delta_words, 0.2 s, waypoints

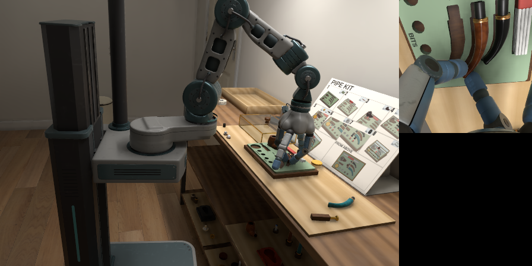R 316 416 870, -4 100 -5, 79 0 -61, 2, tips 0 -10 158, 114 0 146, 0 12 159, -112 0 148. Base. Camera 474, 2 37 93, 100 -6 0

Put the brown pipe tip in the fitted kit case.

R right 1 down 2 near 1 ccw 1 close 2t500505498i500500500m500493496r500500500 B500500500
